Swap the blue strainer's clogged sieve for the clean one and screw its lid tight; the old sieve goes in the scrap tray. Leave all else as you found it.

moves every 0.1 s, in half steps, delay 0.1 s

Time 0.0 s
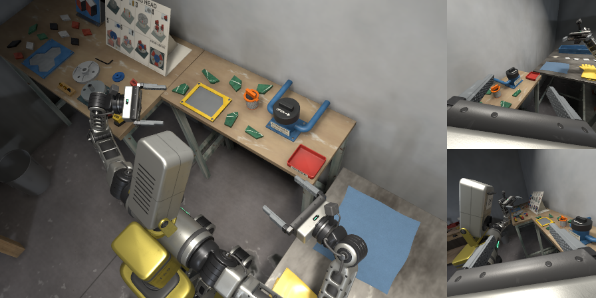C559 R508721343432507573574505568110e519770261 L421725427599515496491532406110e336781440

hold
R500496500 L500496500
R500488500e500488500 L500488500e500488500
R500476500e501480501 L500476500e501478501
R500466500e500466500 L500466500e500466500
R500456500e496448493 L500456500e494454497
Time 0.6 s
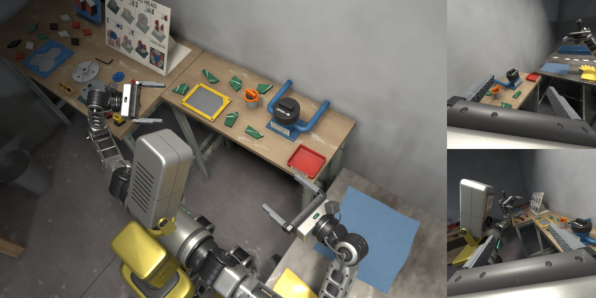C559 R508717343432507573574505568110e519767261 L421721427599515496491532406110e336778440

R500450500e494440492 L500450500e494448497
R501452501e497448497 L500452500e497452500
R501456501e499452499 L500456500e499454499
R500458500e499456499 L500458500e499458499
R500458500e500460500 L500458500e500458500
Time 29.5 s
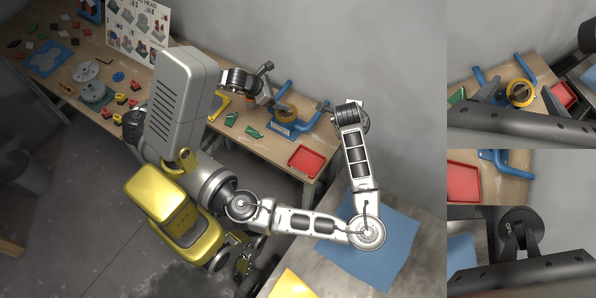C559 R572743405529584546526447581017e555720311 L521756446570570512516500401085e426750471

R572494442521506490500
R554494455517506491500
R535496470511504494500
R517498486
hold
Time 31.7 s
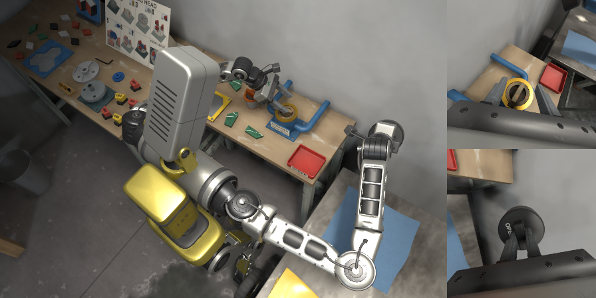C559 R589742391539572558526431568017e547722293 L522761443566570474464500407046e421751472

L497534497500550500500
L497538497500532500500
L499536499
L499524499
L500510500503500500460
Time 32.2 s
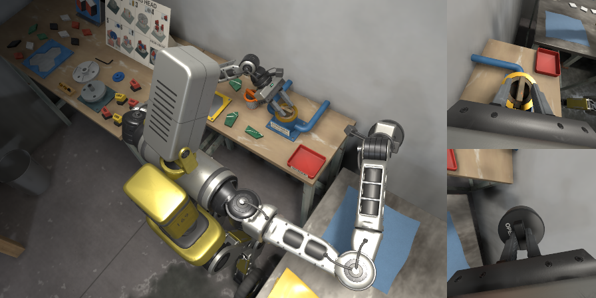C559 R589742391539572558526431568017e547722293 L522770443556570456438499421041e423754470

L500504500
L500500500500500500500
hold
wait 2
L500482500
L500460500
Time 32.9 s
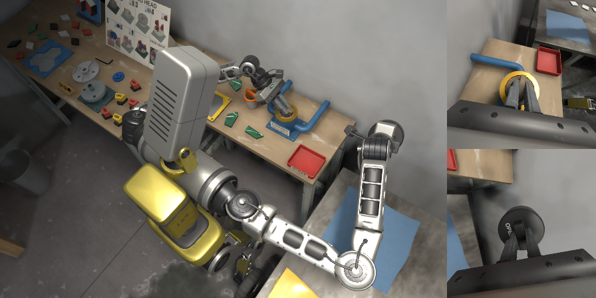C559 R589742391539572558526431568017e547722293 L522771443556570456438500421012e422754470

L500434497
L500420497
L500412497
L505416489500496500500
L516440457500486500500
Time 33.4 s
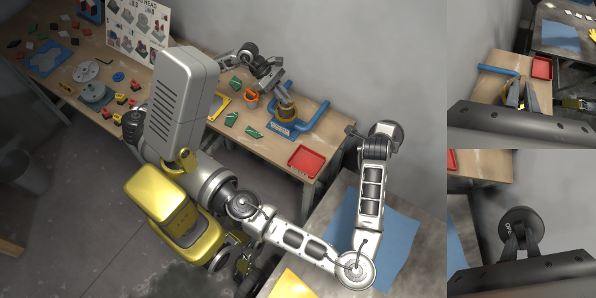C559 R589742391539572558526431568017e547722293 L522753443556570456438500421012e426745472

L527468423500476500500
L532490409499470499500e546496478
L534500405500468497500
L534506405499468499500
L532510406500470500500
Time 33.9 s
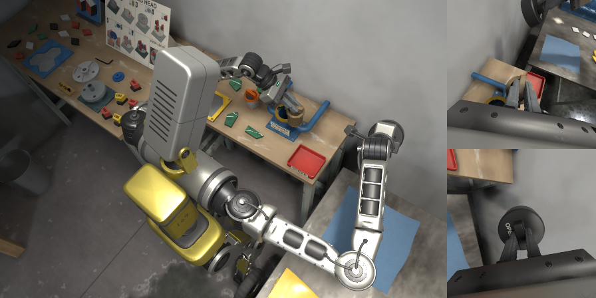C559 R589742391539572558526432568017e547722293 L529745423565570470457500410012e437741469

L531528413500472500500
L525550425499474499500
L516570452499482499500
L508578477500492500500
L503566491
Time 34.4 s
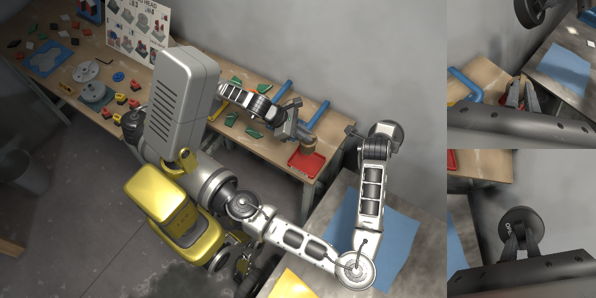C559 R589742391539572558526431568017e547722293 L537756402570570486480501402012e450743457

L500546497
L499522501
L499506501500498500500
hold
hold
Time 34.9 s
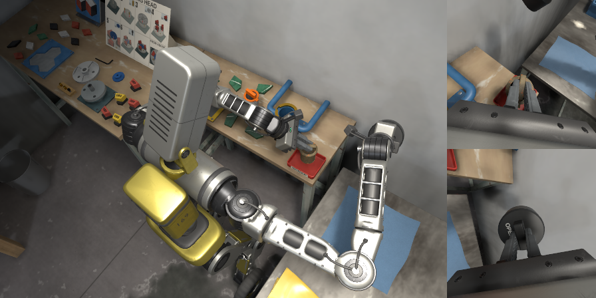C559 R589742391539572558526431568017e547722293 L537767401570570487482500402012e449749456

L500516500
L500534500499500501500
L499540501
L499534501
L500524500
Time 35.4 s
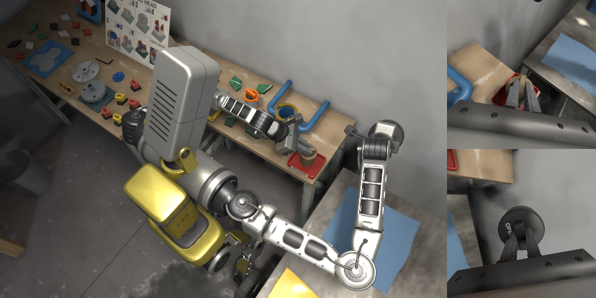C559 R589742391539572558526432568017e547722293 L537773401570570487482500402012e447752456

L500512500
L500506500
L500502500500500500529
hold
hold
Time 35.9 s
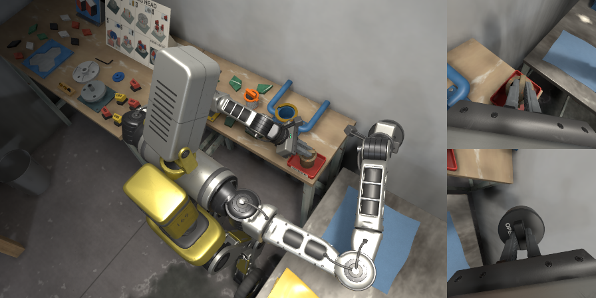C559 R589742391539572558526431568017e547722293 L537776401570570487482500402023e447754456

hold
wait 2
L500480500
L499458501
L495438509496494501500
L489428517490486507500
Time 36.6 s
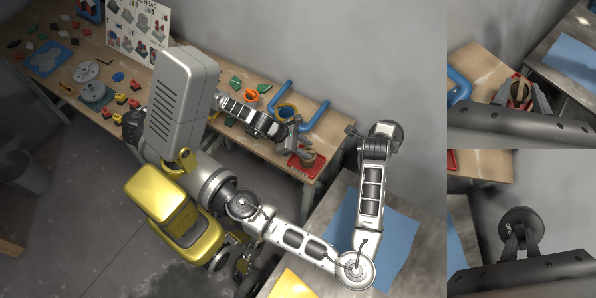C559 R589742391539572558526431568017e547722293 L537772401570570487482500402041e447752456

L479444533483474514500
L470470549478462517500
L466488556473456519500
L466496556472454520500
L464498557474454522500
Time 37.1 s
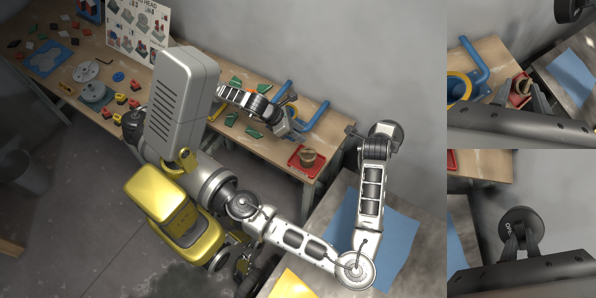C559 R589742391539572558526431568017e547722293 L530760411564577492511482402041e447747459

L464498554474456522500
L464500554475454520500
L464500554475454520503
L463502556476452519500
L463502556478452517503e475494520
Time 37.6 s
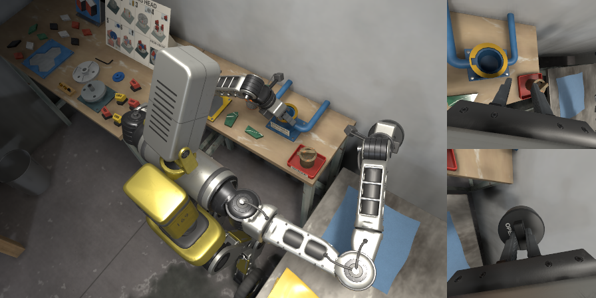C559 R589742391539572558526431568017e547722293 L520759426549587496555465424042e442748463

L464502554481452517500e469470532
L466504556482450519504e467454537
L464506557482448519500e468464530
L463506556483448517504e467470526
L463508553486448517500e468462525
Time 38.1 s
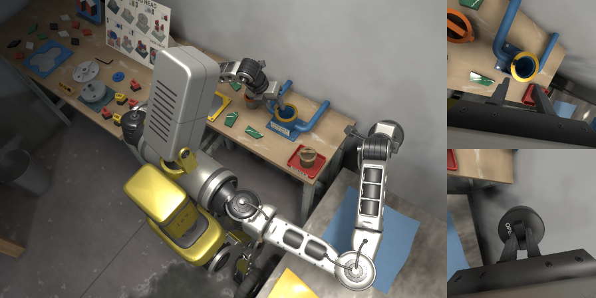C559 R589742391539572558526432568017e547722293 L510760442535594499588467466049e433742470

L463508556489448517505e469470520
L463510556490448516500e473472516
L463512553492448517505e475470515
L463510553492448517500e476468513
L463510553492446517505e475472512
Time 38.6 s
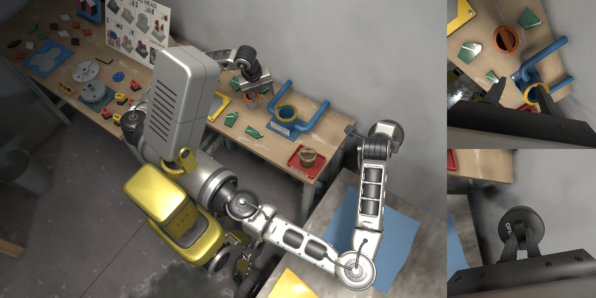C559 R589742391539572558526431568017e547722293 L500763457519598502597481517063e425733476

L463510553492446517500e476470510
L464510552492450517500e482474507
L470508543495458514500
L478506532496468510500
L489504517497482506500
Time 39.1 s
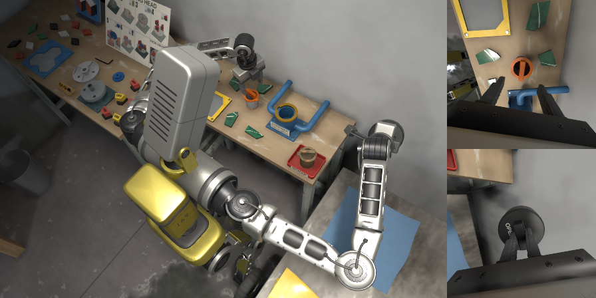C559 R589742391539572558526431568017e547722293 L490765471503600500579498561068e419727478

L497502506500494503503
hold
hold
hold
hold
L499512499500500500482
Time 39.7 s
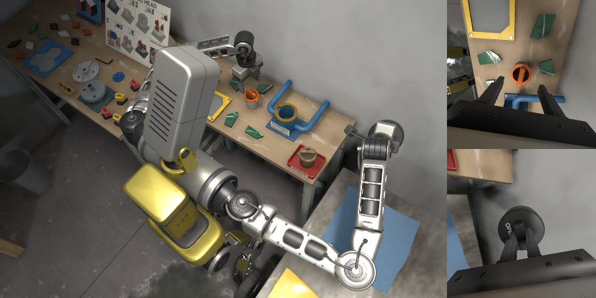C559 R589742391539572558526432568017e547722293 L489766473500600500574500567071e419727478

L499528499500502500470
L499542499
L500548497501500499500
L499542499
L500528500500500500500
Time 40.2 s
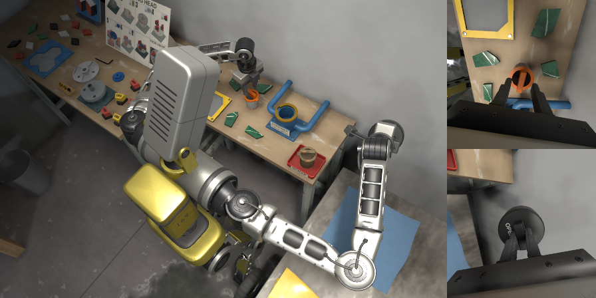C559 R589742391539572558526432568017e547722293 L489774473500600500574500567041e417731478

L500516500
L500508500
hold
L500500500
L500500500500500500460
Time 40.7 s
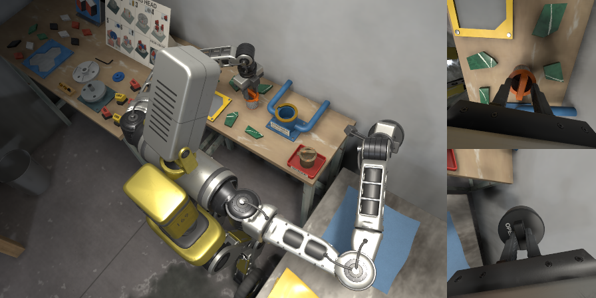C559 R589742391539572558526431568017e547722293 L489779473500600500575500567041e417733478

hold
hold
hold
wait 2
L500480500
L500456500
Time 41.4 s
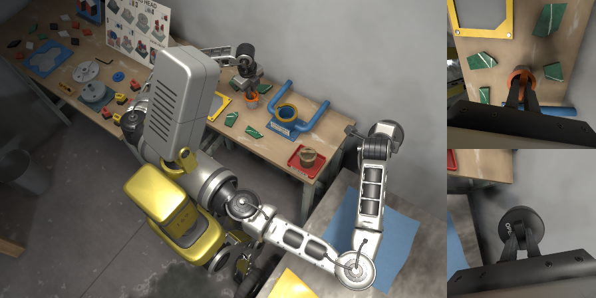C559 R589742391539572558526431568017e547722293 L489779473500600500575500567011e417733478

L501430499
L503418497500504500500e510448501
Re501502499 L507418493500520500500e513432498
L512428487500538500500e514432494
L519450483500550500500e520454491
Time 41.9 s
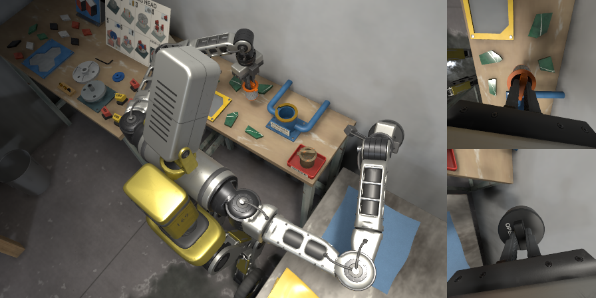C559 R589742391539572558526431568017e547722293 L489761472500600500579500562011e419721478

L521472481500556500500e524468490
L522486480500560500500e521474490
L522492480500560500500e524484490
L522496480500558500500e522494491
L521498481500558500500
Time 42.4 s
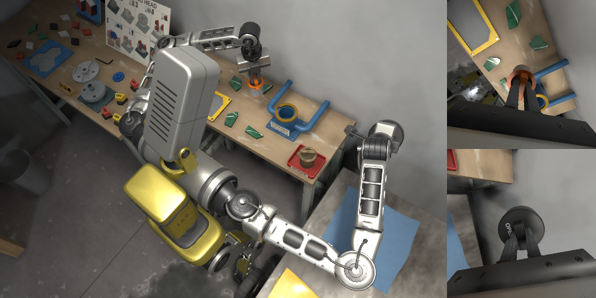C559 R589742391539572558526431568017e547722293 L495753467500600500599500513011e425712475

L521496481501560499500
L522496480501560499500
L522496480500558500500
L522496480500558500500
L522496480500560500500
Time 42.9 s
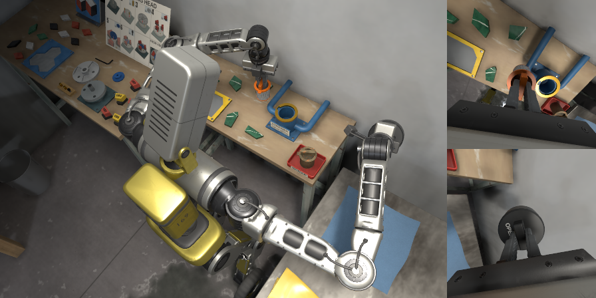C559 R589742391539572558526432568017e547722293 L501752461500600500591500458011e431712473

L521496481500560500500
L522496480500558500500
L522496480500558500500
L521496481500560500500
L521496481500560500500
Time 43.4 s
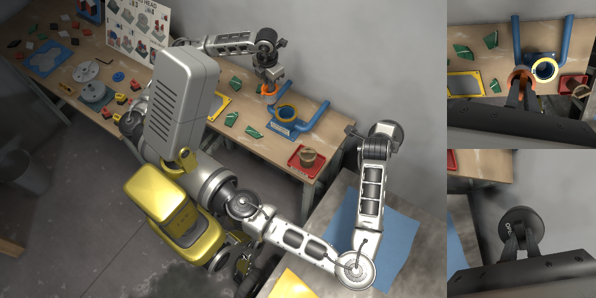C559 R589742391539572558526432568017e547722293 L507751456500600500554500416011e438712469

L522496480501558499500
L522496480501558499500
L522496480500560500500
L521496481500560500500
L521496481500558500500
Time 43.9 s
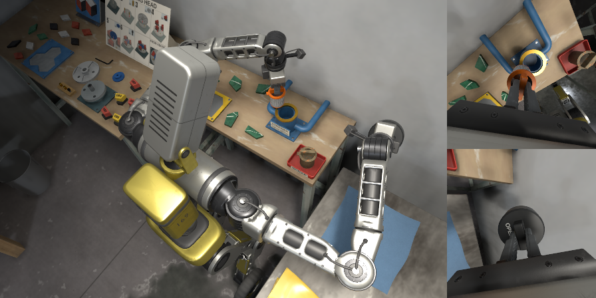C559 R589742391539572558526432568017e547722293 L514750450500600500500500400011e444711465

L522498480500558500500
L522500480500560500500
L521504481500556500500
L514518486500540500500
L507528493500522500500
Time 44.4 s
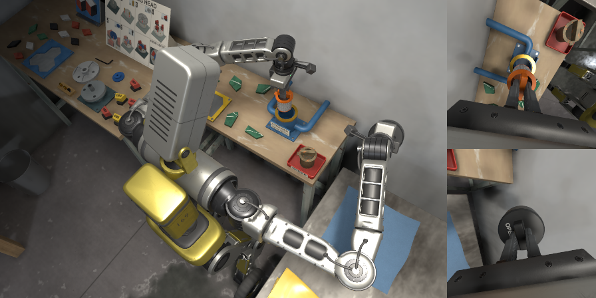C559 R589742391539572558526432568017e547722293 L520750445500600500447500415011e451711460

L503520497500510500500
L501508499
hold
hold
L499514501
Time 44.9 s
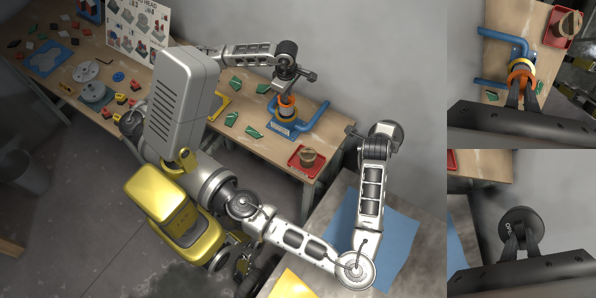C559 R589742391539572558526431568017e547722293 L521754444500600500439500421011e451713459

L499530501
L499542501
L500548500
L500550500
L500548500
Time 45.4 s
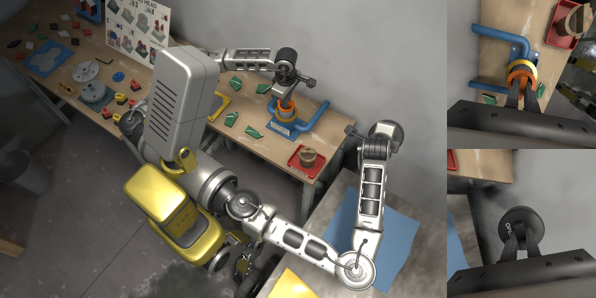C559 R589742391539572558526432568017e547722293 L520762444500600500439500421011e451717460

L499538501
L499530501
L500520500
L500514500
L500508500
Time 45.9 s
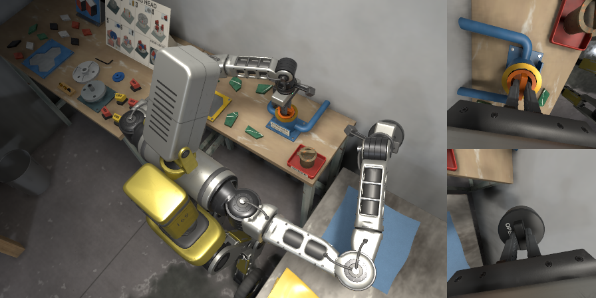C559 R589742391539572558526431568017e547722293 L520772444500600500439500421011e450722461

L500502500
hold
hold
L500502500500500500529
hold
hold
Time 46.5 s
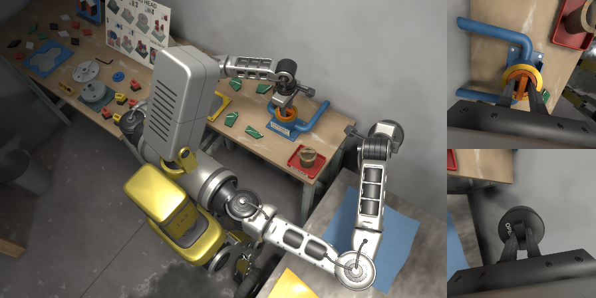C559 R589742391539572558526431568017e547722293 L520773444500600500439500421039e450723461

hold
R492500506499500501500 L500490500
R478500517494500503500 L500472500
R460502533489500506500 L497448503500498497500
R440504548483500512500 L489428509500494494503
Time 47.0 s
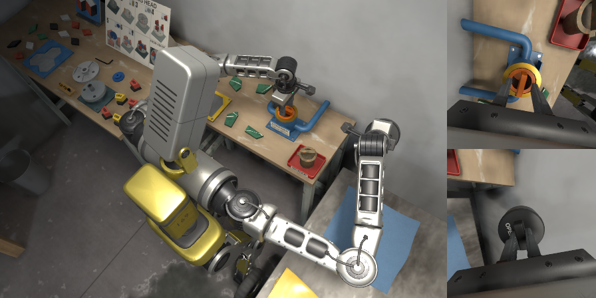C559 R586742393538574555527434570017e548722295 L520769444500600500439500421040e450721461

R426506559480500515500e533484576 L471428522497484486510
R422506564480500515500e531474586 L451448536494470475500
R418504565479500513500e527478599 L437466551492462468508
R418504565478500515500 L432472554492458465500
R419504564479498516500 L432474554491458463509
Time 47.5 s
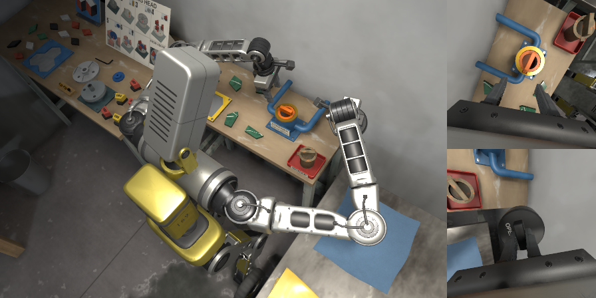C559 R565744410527588540534453581017e556718317 L509754453522598499461508408058e433717473

R419504564479498516500 L432476554492460465500
R418506565478500515500 L430476555492460465508
R418504565478500515500 L432474556492458465500
R418504565480500515500 L432474556491460466507
R418504562480500515500 L435476554492462468500
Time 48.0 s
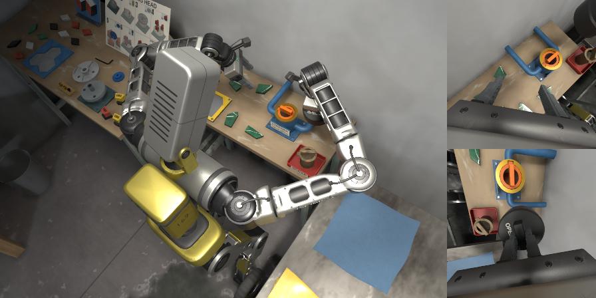C559 R542745428513597520539477589017e556713348 L490747468553584507503507400082e397723481

R419506561479500513500 L446480545495468473503
R421510562479500513500e449478596 L461484532497478480500
R436528552485500513500e456484574 L476490519497488489500
R460554533492500509500e477512541
R483564514496500504500e493528519 L500500500500498500500
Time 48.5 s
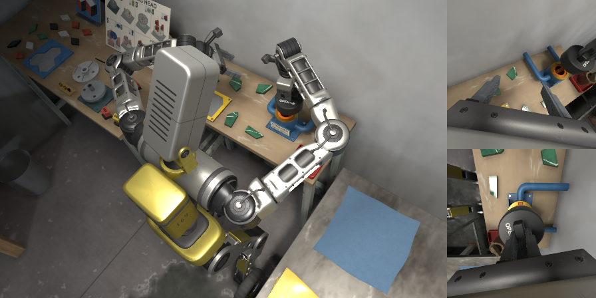C559 R522750443501600502541498591017e544709374 L478743478566573517526500403085e374725476

R496550504
R499530501
L500500500
R501502499
hold
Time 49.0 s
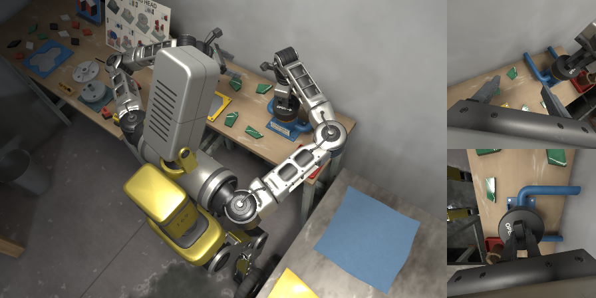C559 R521760444500600500541500591017e543714376 L478743477566573518526500403085e374725476

hold
hold
R500498500
hold
R501498499
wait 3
R499510501499500501500
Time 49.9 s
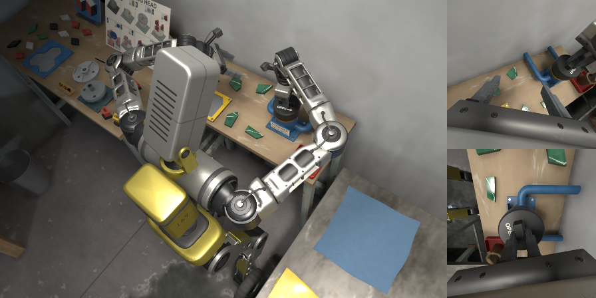C559 R521759444500600500541499591017e544714376 L478743477566573518526500403085e374725476

R499522501
R499524501
R500518500
R500510500
hold
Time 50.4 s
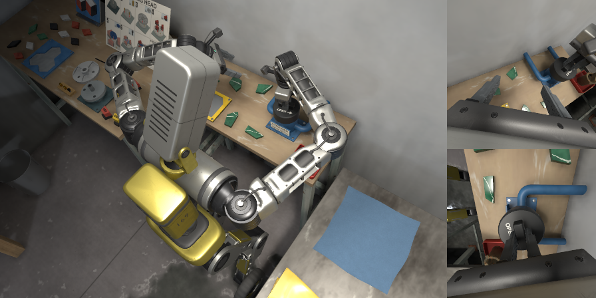C559 R521764444500600500541500591017e544716376 L478743477566573518526500403085e374725476

hold
R499502501500548500500
R499502501500598500500
R499502501500618500500
R499502501500620500500
R500502503500618500500
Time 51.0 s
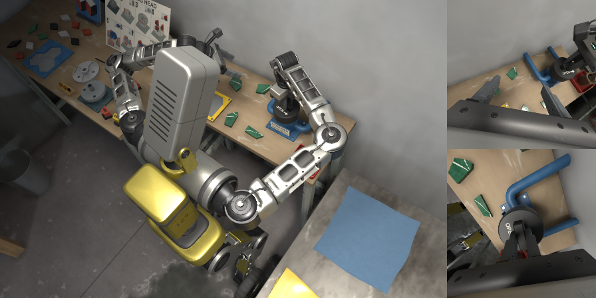C559 R521764444500600500584500554017e544716376 L478743477566573518526500403085e374725476

R500502503499618501500
R500502503499620501500
R500502503500620500500
R500502503500620500500
R501502504499612501528e499488499
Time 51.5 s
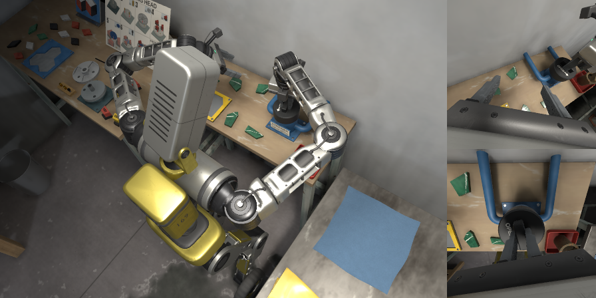C559 R520764444500600500585500447017e544715376 L478743477566573518526500403085e374725476

R503502503499570501500
hold
R499500499500504500500
R499500499500492500525
R500500500500450500500
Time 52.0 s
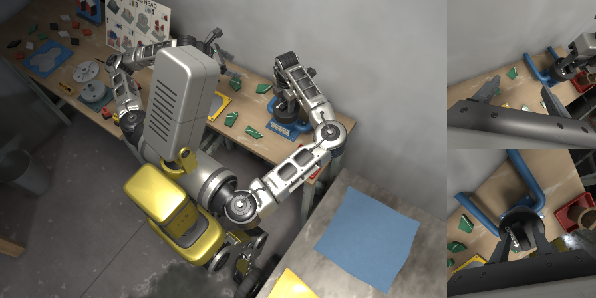C559 R521765444499600500546500411045e544714376 L478743477566573518526500403085e374725476

R500500500500406500500
R500500500500386500500
R500500500501382499500
R500500500501382499500
R500500500500382500500
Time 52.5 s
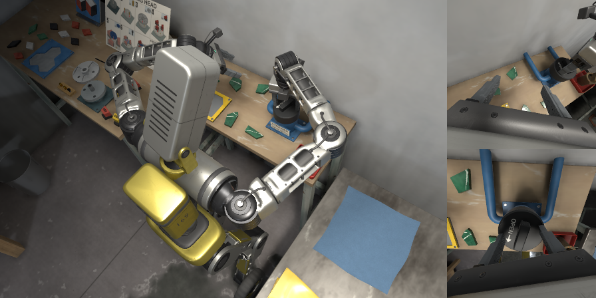C559 R521765444500600500596500473070e544715376 L478743477566573518526500403085e374724476

R500500500499382501500
R500500500501382501500
R500500500501382501500
R500500500500382500500
R500500500500382500500
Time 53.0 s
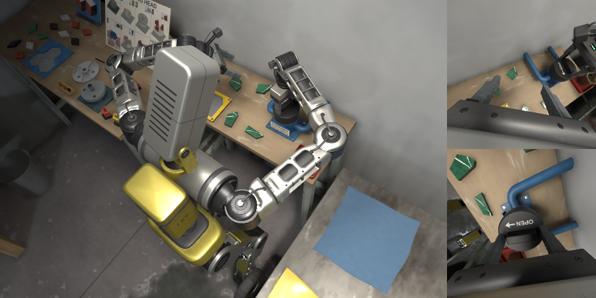C559 R521765444499600500566500575070e544717376 L478743477566573518526500403085e374724476

R500500500500382500482
R500500500500382500500
R499500501501390501460
R500500500501430501460
R500500500500476500474
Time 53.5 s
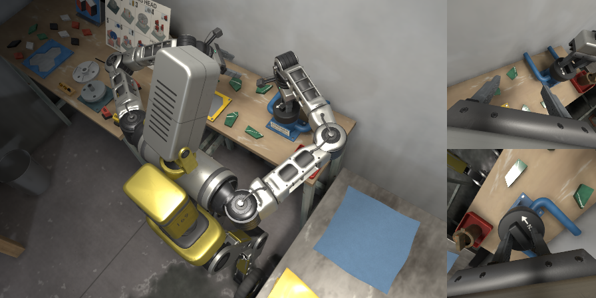C559 R521764444499600500464500593026e544718376 L478743477566573518526500403085e374724476

hold
R503500503500508500500
R503500503500550500500
R503500503500596500500
R501500501499616499500
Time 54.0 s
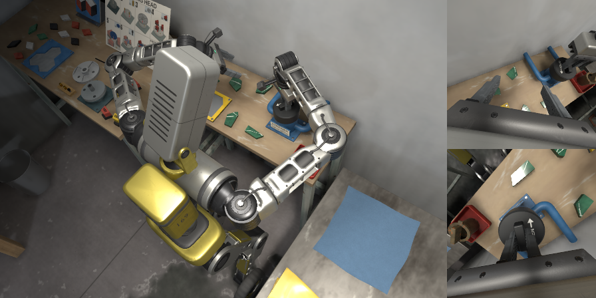C559 R520765444499600500468500595017e544718376 L478743477566573518526500403085e374724476

R501500501499620499500
R503500500499622499500
R503500500499620499500
R503500500499618499500
R503500500499618499500e497486503
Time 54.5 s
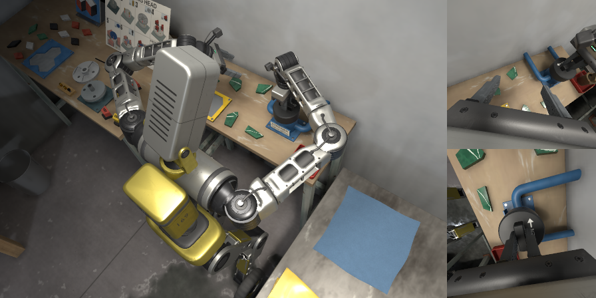C559 R520765444499600500570500571017e544717376 L478743477566573518526500403085e374724476

R501500499497620500500
R501500499497620500500
R501500499497618500500
R500500500497618500500
R499500499497618500500
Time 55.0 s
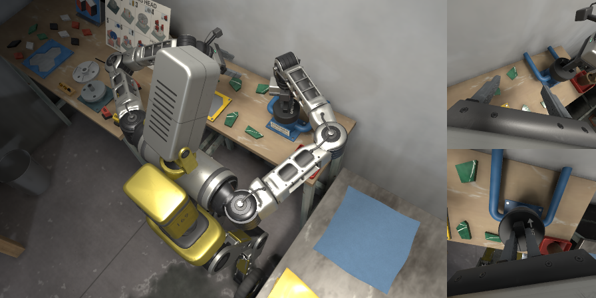C559 R521765444500600501594500467017e544715376 L478743477566573518526500403085e374725476

R499500499499610501528
R499500499499568501500
R500500500499524501500
hold
R500500500500492500525
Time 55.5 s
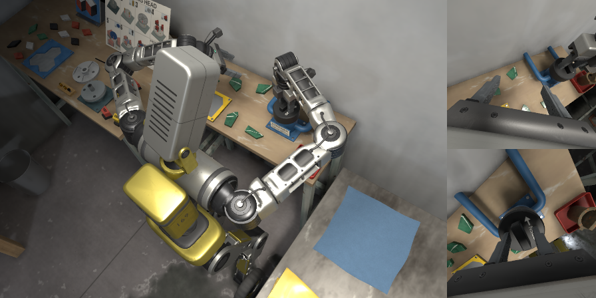C559 R521765444500600500546500411045e544714376 L478743477566573518526500403085e374725476

R500500500500450500500
R500500500500404500500
R500500500500384500500
R500500500500382500500
R500500500500382500500
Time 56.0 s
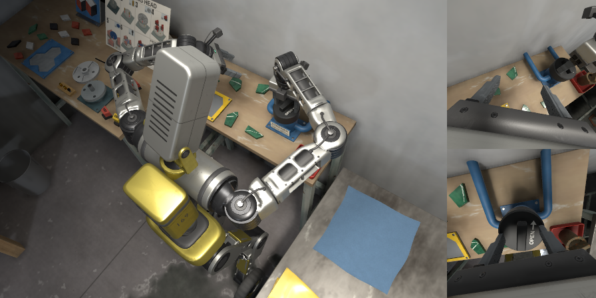C559 R521765444500600500588500452070e544715376 L478743477566573518526500403085e374725476

R500500500500382500500
R500500500501382501500
R500500500501382501500
R500500500500382500500
R500500500500382500500
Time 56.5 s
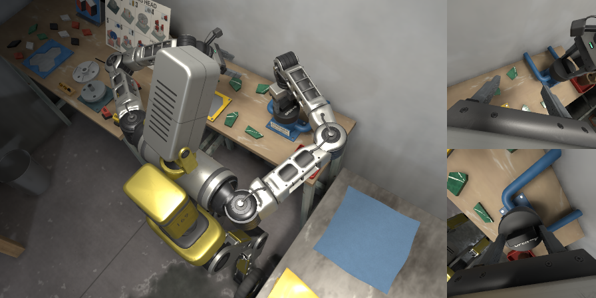C559 R521765444499600500581501558070e544717376 L478743477566573518526500403085e374725476

R500500500500382500500
R500500500501382501482
R500500500501382501500
R500500500500390500460
R500500500500432500460
